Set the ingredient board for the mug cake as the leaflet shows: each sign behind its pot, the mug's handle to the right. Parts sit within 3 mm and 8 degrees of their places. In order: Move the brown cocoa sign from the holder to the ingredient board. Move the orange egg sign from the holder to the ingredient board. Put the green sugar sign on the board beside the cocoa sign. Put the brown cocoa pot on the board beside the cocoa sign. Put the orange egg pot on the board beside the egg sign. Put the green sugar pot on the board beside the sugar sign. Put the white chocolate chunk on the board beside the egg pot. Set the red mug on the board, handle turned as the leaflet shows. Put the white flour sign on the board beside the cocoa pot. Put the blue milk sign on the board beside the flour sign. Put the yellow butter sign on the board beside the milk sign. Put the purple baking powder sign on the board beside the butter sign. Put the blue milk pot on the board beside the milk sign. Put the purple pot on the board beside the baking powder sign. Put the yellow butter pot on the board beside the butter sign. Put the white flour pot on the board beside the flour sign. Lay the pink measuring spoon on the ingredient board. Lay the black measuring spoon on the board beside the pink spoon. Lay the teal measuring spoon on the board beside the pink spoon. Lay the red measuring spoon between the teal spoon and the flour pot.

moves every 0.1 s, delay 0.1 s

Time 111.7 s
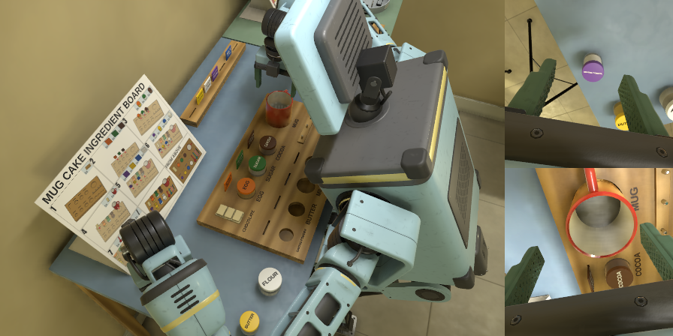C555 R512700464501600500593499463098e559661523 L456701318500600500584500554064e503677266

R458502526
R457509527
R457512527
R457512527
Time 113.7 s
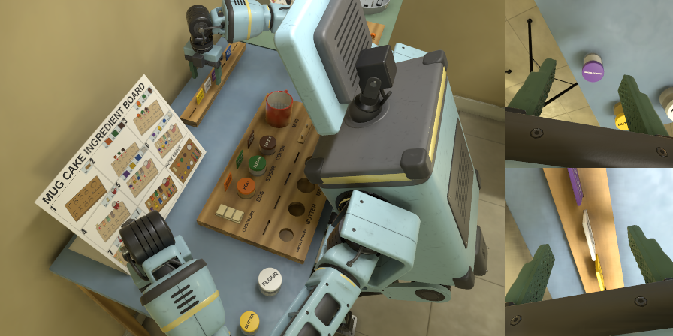C555 R458722496500600500594500466068e534672506 L456701318500600500584500554064e503677266

R500513500500500500460
R500504500500500500472
hold
hold
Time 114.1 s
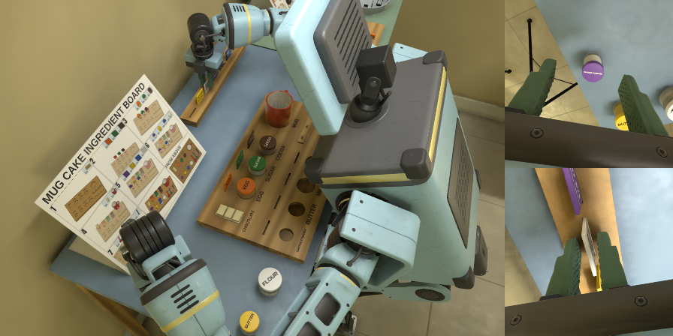C555 R458727496500600500594500466018e534675507 L456701318500600500584500554064e503677266

R500500500500500500482
hold
hold
hold
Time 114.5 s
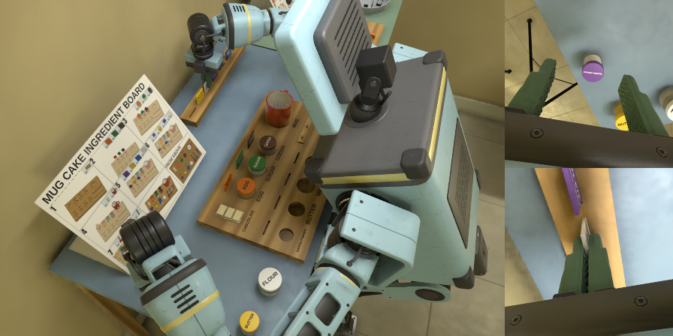C555 R458727496500600500594500466002e534675507 L456701318500600500584500554064e503677266

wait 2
R500497500
R500485500
R502472498
R509463490
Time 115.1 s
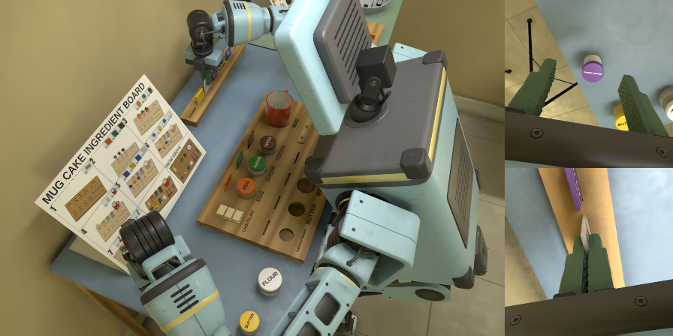C555 R458722496500600500594500466002e534674507 L455701318500600500584500554064e503677266

R518462480
R528473470
R534487463e518489514
R537496461e517493513
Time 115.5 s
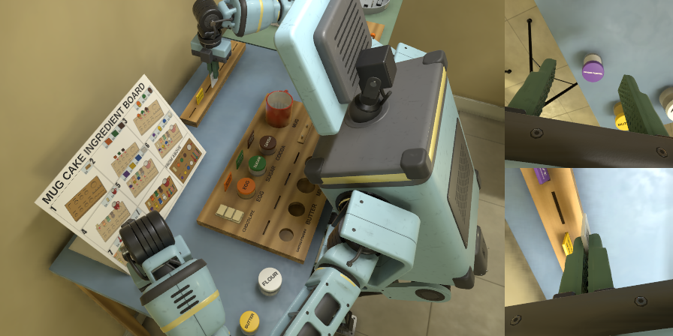C555 R467709486500600501594501466002e538667510 L456701318500600500584500554064e503677266

R538499460499501499500
R538502459
R538501459
R538502458
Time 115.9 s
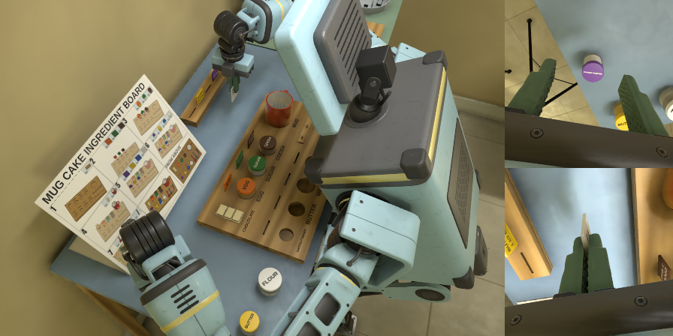C555 R485708468500600501594500465002e544665515 L456701318500600500584500554064e503677266

R537501458
R537502459e498491496
R538502459500501499500e494491493
R538502458e490492490
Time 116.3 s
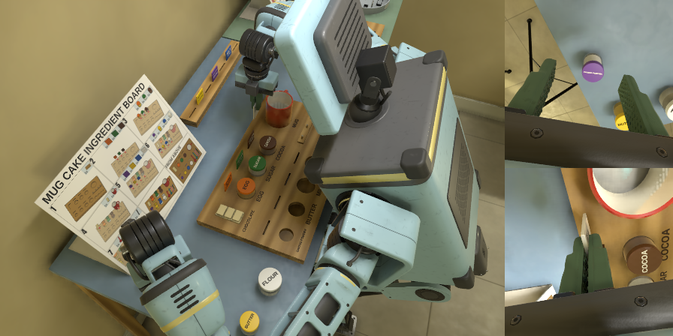C555 R504709449500600501593500464002e544662514 L456701318500600500584500554064e503677266

R538502458e488490487
R537502458499500500500
R537504459
R533510463
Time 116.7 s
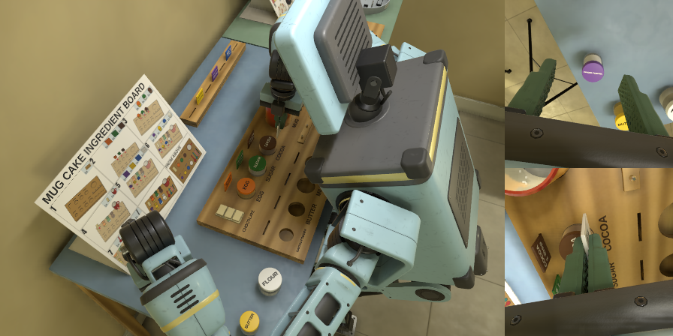C555 R521710431500600501593500464002e538657506 L456701318500600500584500554064e503677266

R528517469499501499500
R518520480
R508519490
R503512497
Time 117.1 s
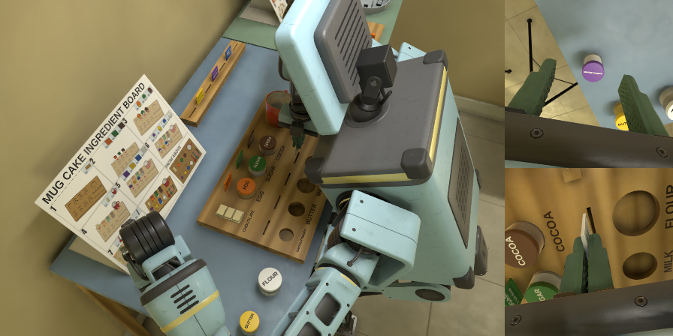C555 R529717422500600500593500463002e532658500 L456701318500600500584500554064e503677266

hold
hold
hold
R499501500
R499503500
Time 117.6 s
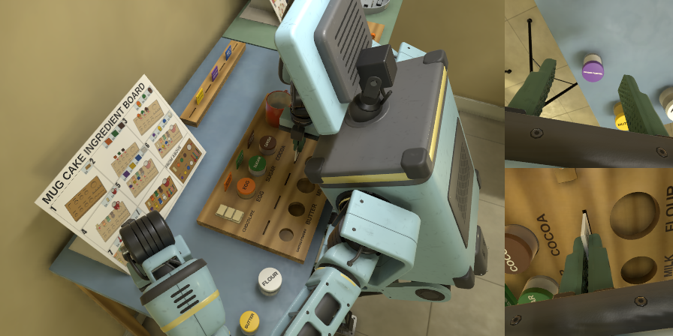C555 R530719422501600500593499463002e531660499 L456701318500600500584500554064e503677266

R500505500
R500505500e500499499
R500505500
R500505499
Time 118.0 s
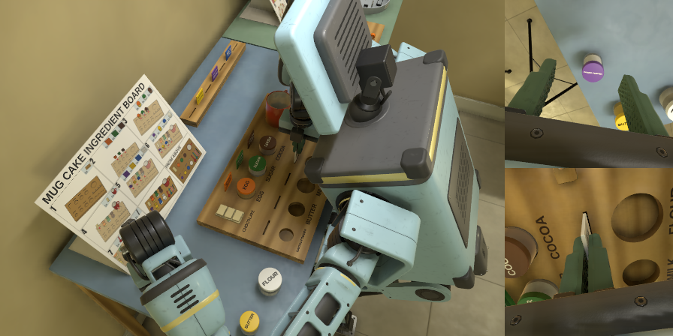C555 R530721422501600500593499463002e531660499 L456701318500600500584500554064e503677266

R500506500
R500506500
R500506500
R500505500
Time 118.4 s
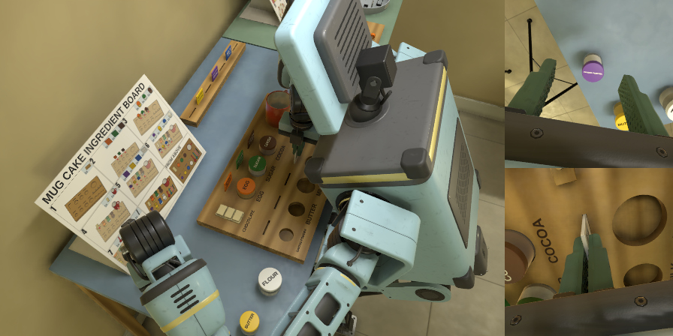C555 R530723422501600500593499463002e530661499 L456701318500600500584500554064e503677266

R500505500
R500504500
hold
hold
R500500500
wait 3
R500500500500500500516
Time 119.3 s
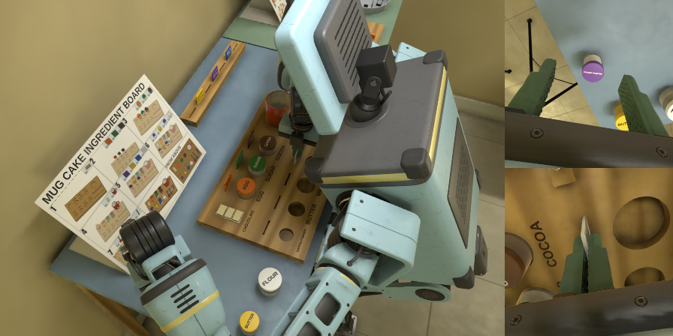C555 R530725422501600500593499463002e530663499 L456701318500600500584500554064e503677266

hold
hold
hold
R500498500
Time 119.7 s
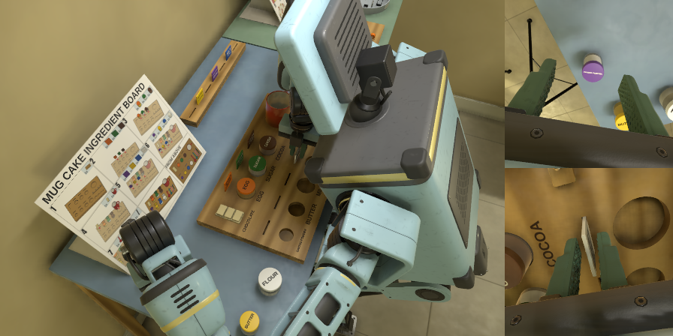C555 R530725422501600500593499463018e530663499 L456701318500600500584500554064e503677266

R500487500
R499473501
R498461504
R496455509
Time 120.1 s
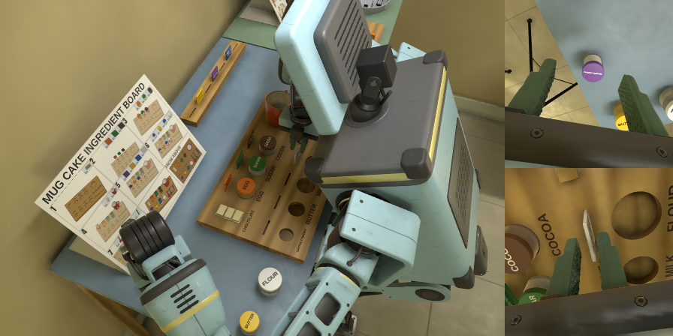C555 R529717422501600500593499463018e531659499 L456701318500600500584500554064e503677266

R491460521
R486470533
R481485542500499500500e527505528
R479498546e527511528
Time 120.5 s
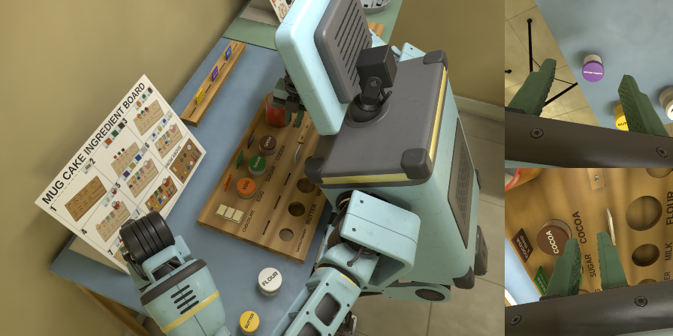C555 R524701433500600500593499463018e539654506 L456701318500600500584500554064e503677266

R479505547
R478507547
R478507547
R478506547
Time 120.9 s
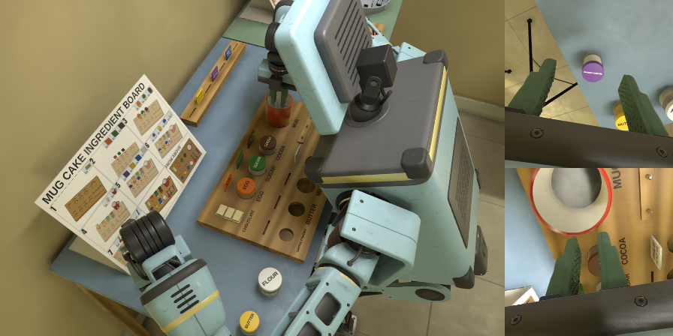C555 R514703454501600499593499464018e551661518 L456701318500600500584500554064e503677266

R479507548
R479507548e518508511
R478507547
R478506546
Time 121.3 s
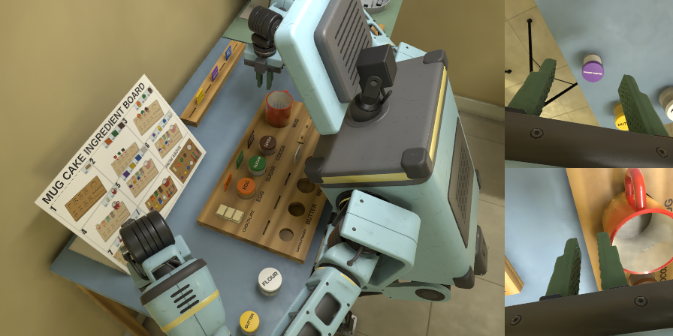C555 R503706477501600499593499464018e560667526 L456701318500600500584500554064e503677266

R478507547
R478506547501499501500
R478506547
R478507547
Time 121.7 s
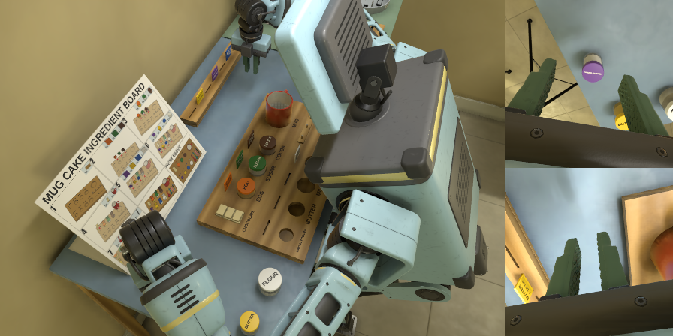C555 R493709498500600500594499465018e562671527 L456701318500600500584500554064e503677266

R478507547
R478506546
R477506546
R477506545
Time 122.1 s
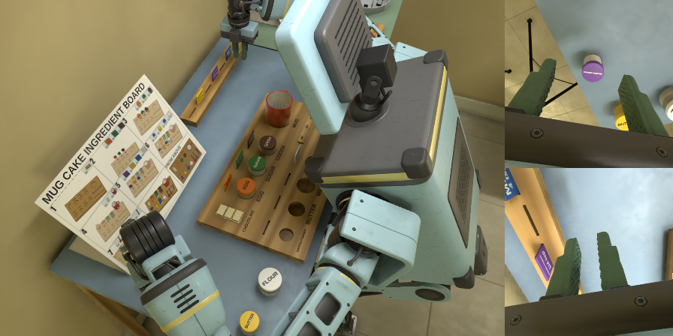C555 R483712519501600500594499465018e558672525 L456701318500600500584500554064e503677266

R479506542
R481505538
R485504529
R489503519
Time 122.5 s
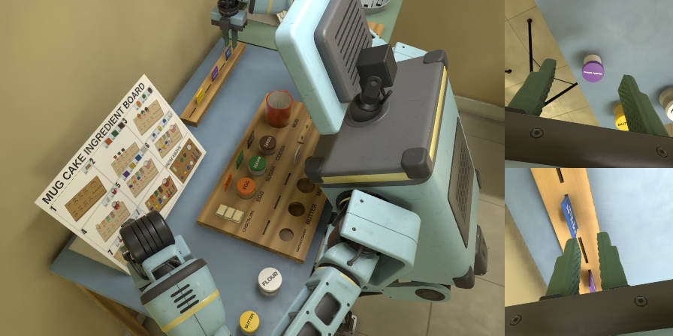C555 R475715535501600500594499465018e549672520 L456701318500600500584500554064e503677266

R494501510
R497500503
R499500500500499500500
R499500499500499500500
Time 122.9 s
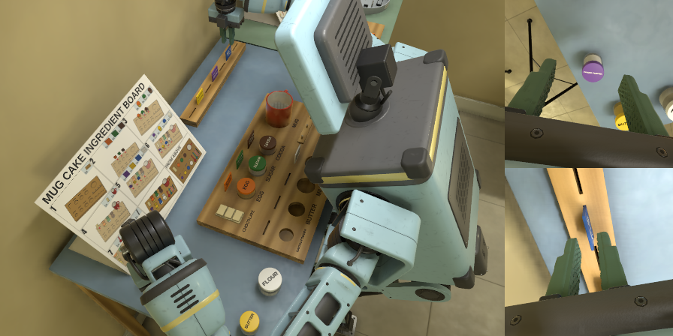C555 R473715538500600500594500465018e547672518 L456701318500600500584500554064e503677266

hold
hold
hold
R499513500
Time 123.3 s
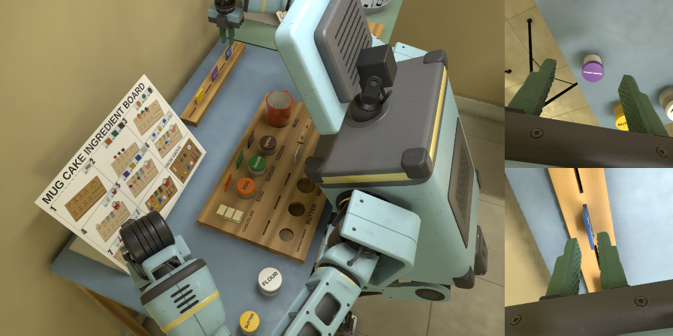C555 R473715538500600500594500466018e547672518 L456701318500600500584500554064e503677266

R499526500
R500528501
R500523501
R500513500
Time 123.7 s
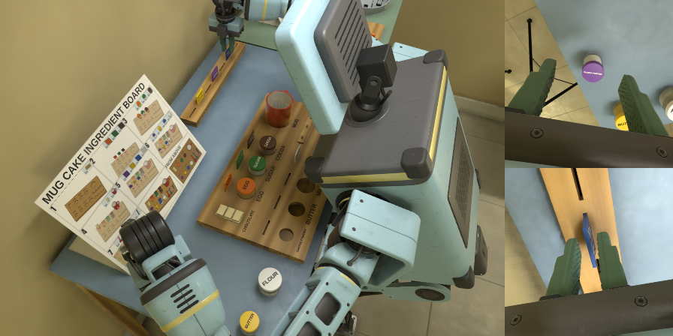C555 R473726538500600500594500466018e547677519 L456701318500600500584500554064e503677266

hold
hold
R500500500500500500482
hold
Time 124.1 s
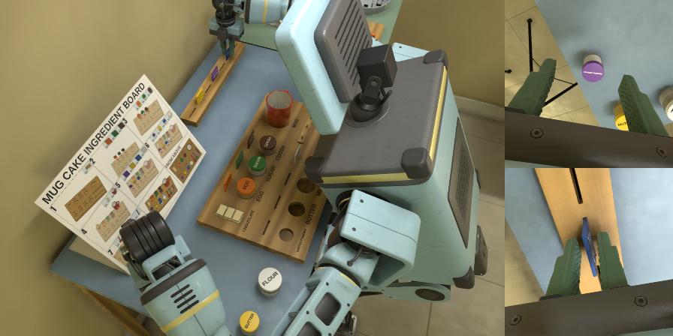C555 R473727538500600500594500466009e548678519 L456701318500600500584500554064e503677266

hold
hold
hold
hold
R500498500
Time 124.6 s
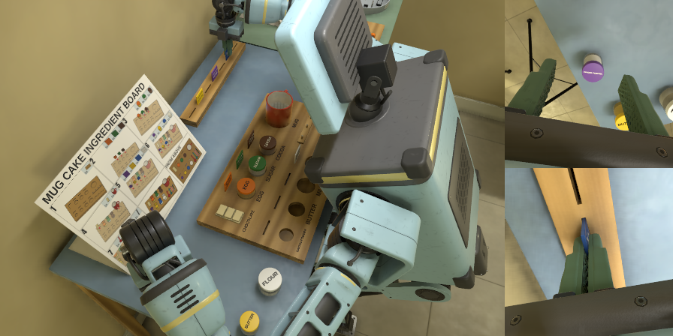C555 R473727538500600500594500466002e548678519 L456701318500600500584500554064e503677266

R500486499
R500474496
R502470482e506483502
R505472466
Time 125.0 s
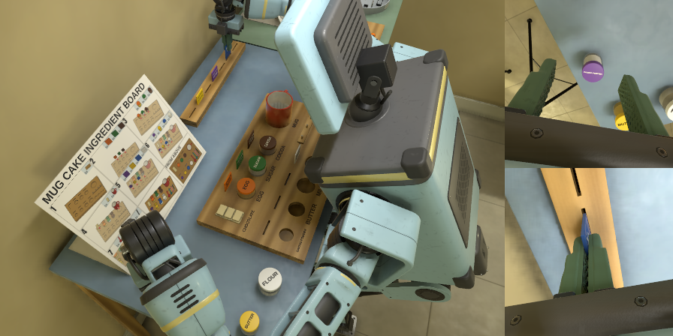C555 R473718534500600500594500466002e548673519 L456701318500600500584500554064e503677266

R508480456
R509489450
R509496448
R509497448499501500500
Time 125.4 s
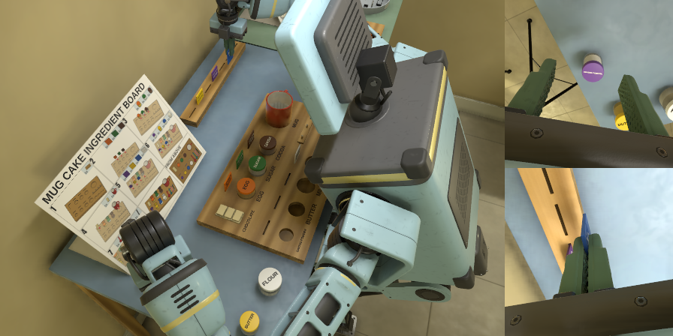C555 R477712514500600501594500466002e553671522 L456701318500600500584500554064e503677266

R510498448
R511498448
R512498448
R513497448e493496495
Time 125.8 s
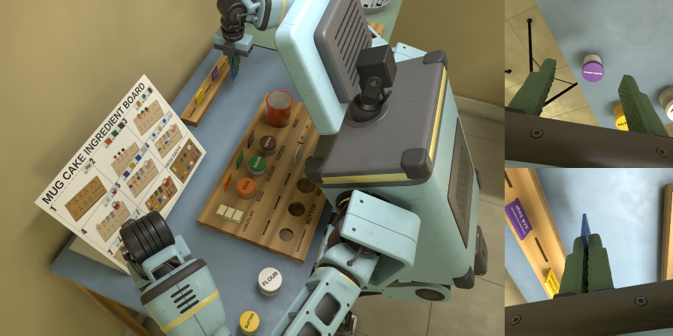C555 R482711494499600500594501465002e553671522 L456701318500600500584500554064e503677266

R514497448e491492493
R515497448
R516497450
R517498450
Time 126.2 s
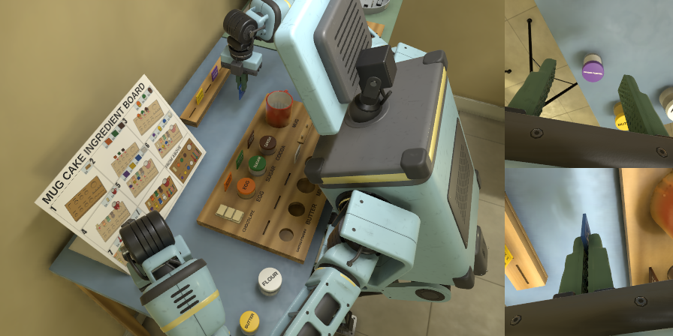C555 R489709471500600500594500465002e549668519 L456701318500600500584500554064e503677266

R518497450499501499500
R518497451
R519497451
R520497451
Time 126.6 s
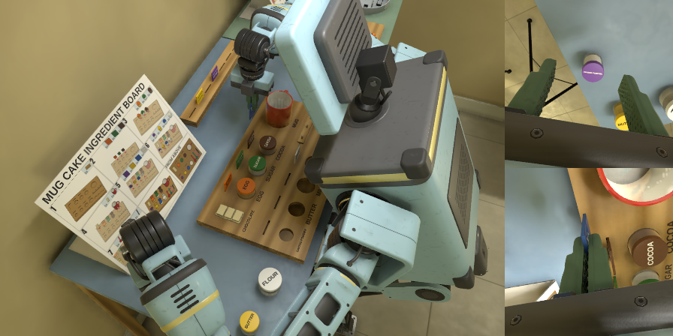C555 R498708449500600500593500464002e542666513 L456701318500600500584500554064e503677266

R521497451e480486475
R522497452e481485474
R523497453e480488471
R524498453
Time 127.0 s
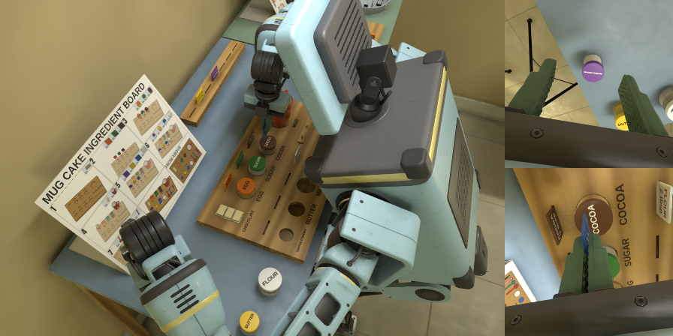C555 R509706425500600500593500464002e531659499 L456701318500600500584500554064e503677266

R524501454
R524507456
R520518464
R514526474500501500500
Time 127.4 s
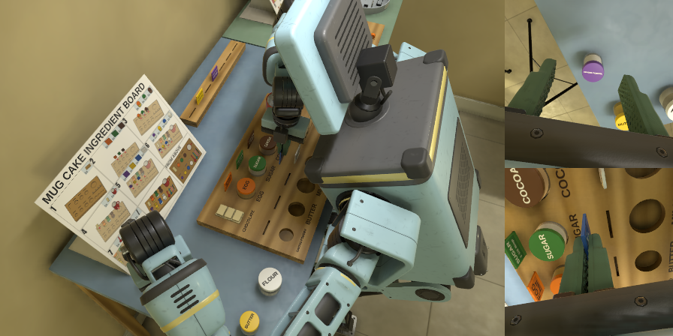C555 R520710407500600500593500464002e523657484 L456701318500600500584500554064e503677266

R507526485
R503522494
R501512499
hold
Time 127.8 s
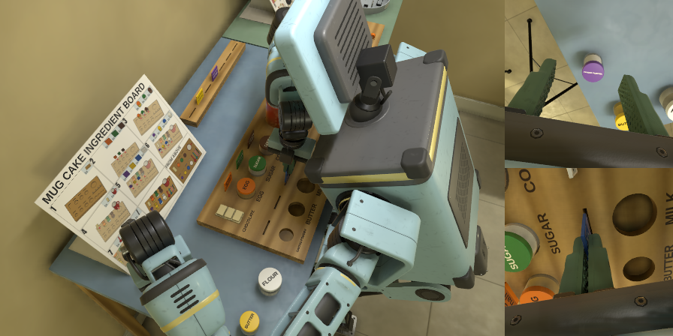C555 R522719403500600500593500463002e520661480 L456701318500600500584500554064e503677266

R499500500
hold
R500500500
hold
R500501500
R500503500
R500505500
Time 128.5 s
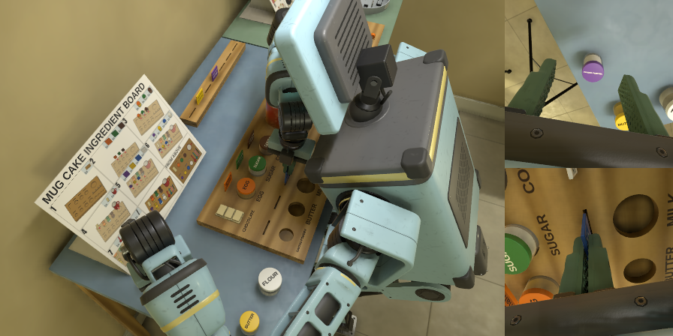C555 R522719403500600500593500463002e520662480 L456701318500600500584500554064e503677266

R500506500
R500506500
R500505500
R500505500
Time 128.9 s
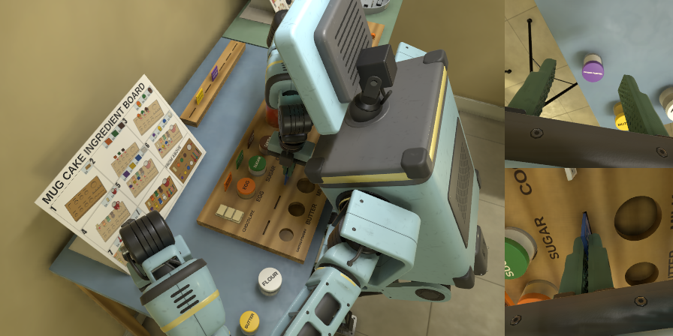C555 R522722403500600500593500463002e520663480 L456701318500600500584500554064e503677266

R500506500
R500506500
R500505500
R500505500
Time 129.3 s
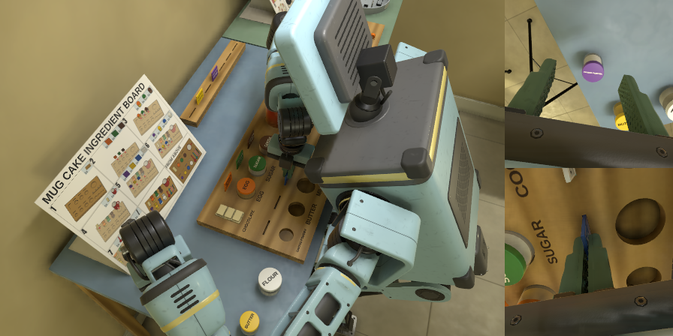C555 R522724403500600500593500463002e519665480 L456701318500600500584500554064e503677266

hold
R500502500
hold
hold
R500500500
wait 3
R500500500500500500516
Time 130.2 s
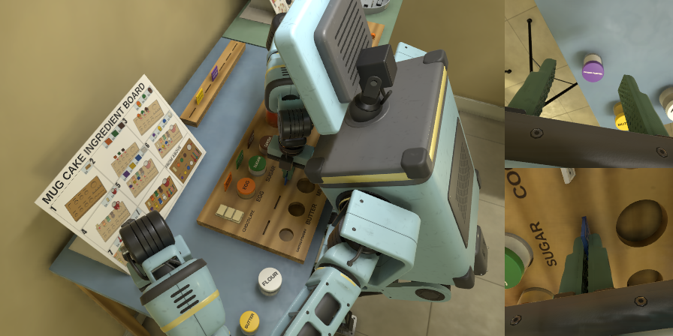C555 R522725403500600500593500463002e519665480 L456701318500600500584500554064e503677266

hold
hold
hold
R500496500
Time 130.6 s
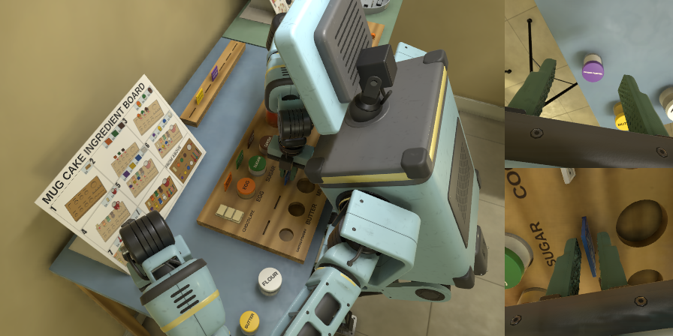C555 R522725403500600500593500463018e519665480 L456701318500600500584500554064e503677266

R500484500
R497473504
R488468514
R479472525
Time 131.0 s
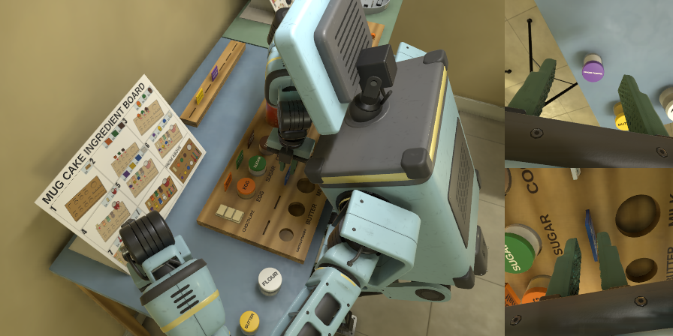C555 R521717404500600500593500463018e520662480 L456701318500600500584500554064e503677266

R471484534
R467495539
R466500541
R466502541e514507524
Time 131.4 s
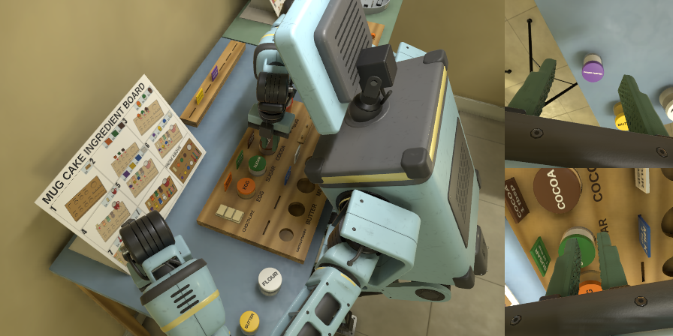C555 R505711421501600500593499463018e527663495 L456701318500600500584500554064e503677266

R466503541501499501500e513505520
R466503541
R466503541
R466502541500500500500
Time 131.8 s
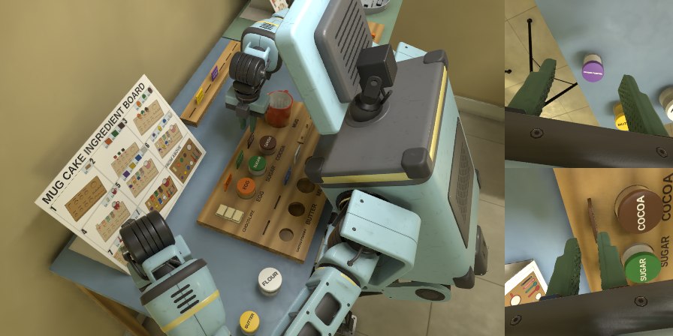C555 R492712437500600500593500464018e531665502 L456701318500600500584500554064e503677266

R466502541
R466503540
R466502540
R466502540
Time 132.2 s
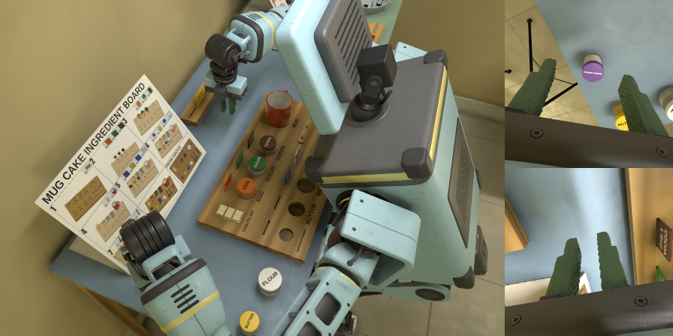C555 R474713457501600500593499464018e533669505 L456701318500600500584500554064e503677266

R466503540
R467503539500499500500
R468502537
R472502531
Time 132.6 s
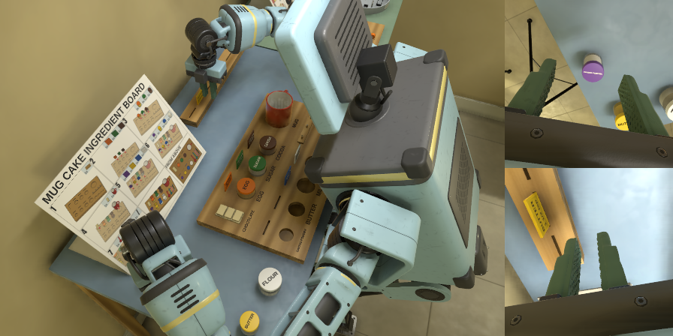C555 R461714473501600499594499465018e532670503 L456701318500600500584500554064e503677266

R479501523
R486501516
R493500507
hold
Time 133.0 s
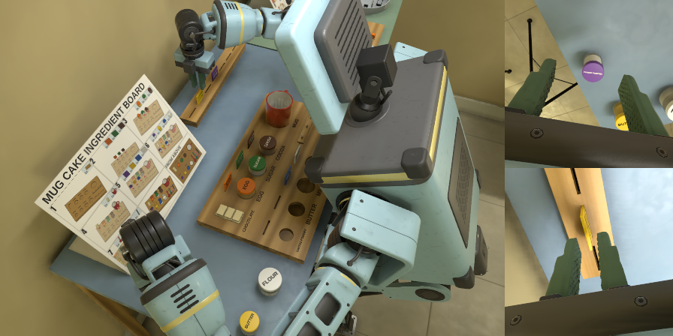C555 R453715482501600500594499465018e527670497 L456701318500600500584500554064e503677266

hold
hold
hold
R500513500
R500526500
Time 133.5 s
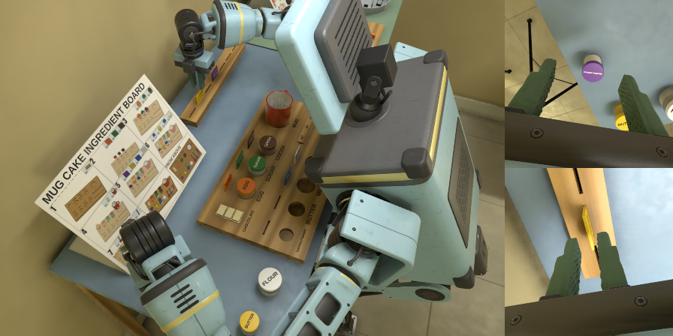C555 R453715482500600500594500465018e527671498 L456701318500600500584500554064e503677266

R500529500
R499522500
R500513500
hold
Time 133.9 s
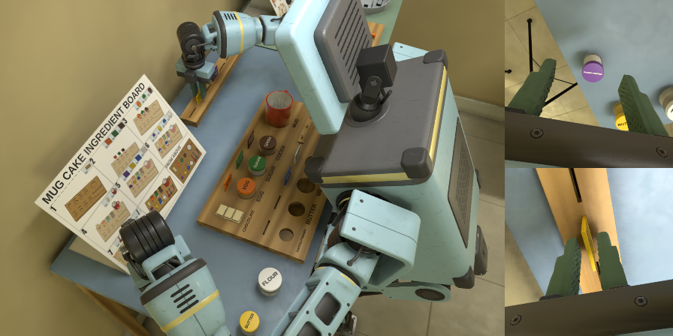C555 R453726482501600500594499465018e527676499 L456701318500600500584500554064e503677266

hold
hold
R500500500500500500482
hold
hold
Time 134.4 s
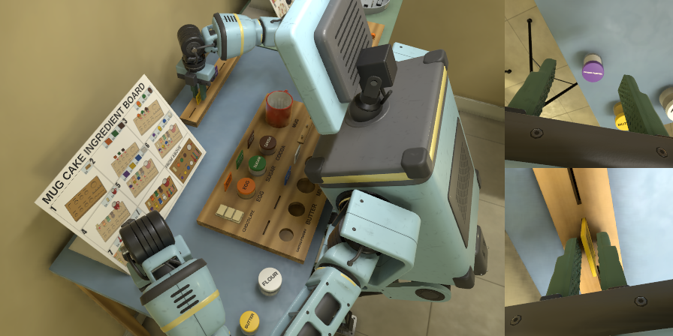C555 R453727482500600500594499465010e528676499 L456701318500600500584500554064e503677266

hold
hold
hold
R500493500
R500481499
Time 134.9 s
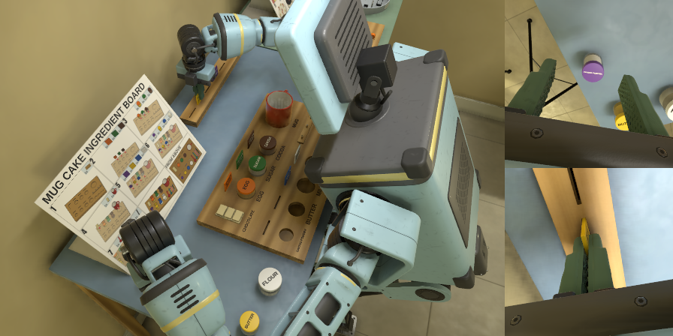C555 R453727482501600500594499465002e528676499 L456701318500600500584500554064e503677266

R505472491e502482500
R513469479
R519474469
R523484462
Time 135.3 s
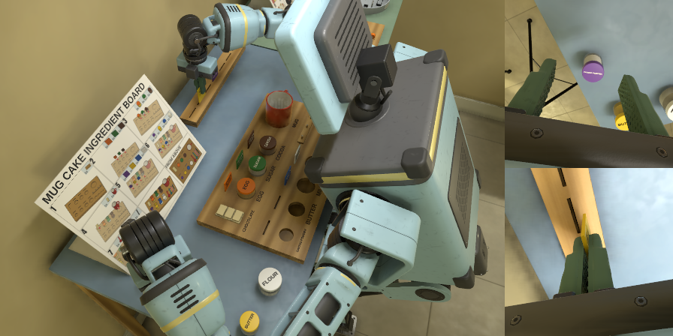C555 R456715476500600500594500465002e529670499 L456701318500600500584500554064e503676266

R526492458
R526495456
R526496455
R526497456
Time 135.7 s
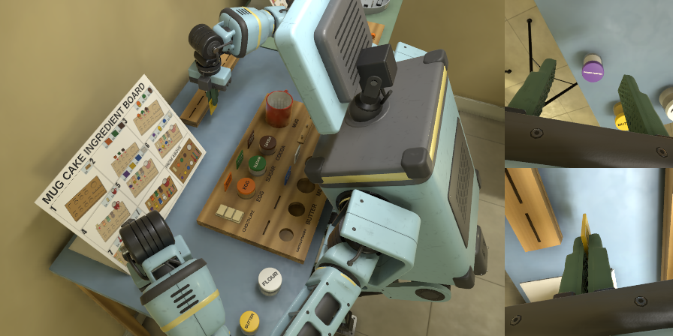C555 R470711455500600500594500465002e530667501 L456701318500600500584500554064e503677266

R526497456
R526497456
R526497456
R526496456500501500500e492491485
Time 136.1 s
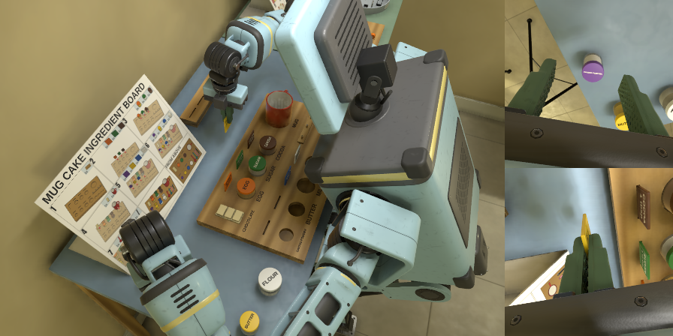C555 R480709438500600500594500465002e529666498 L456701318500600500584500554064e503677266

R526496456e491490482
R526497456e490492480
R526497456e489493477
R526496456e489493475
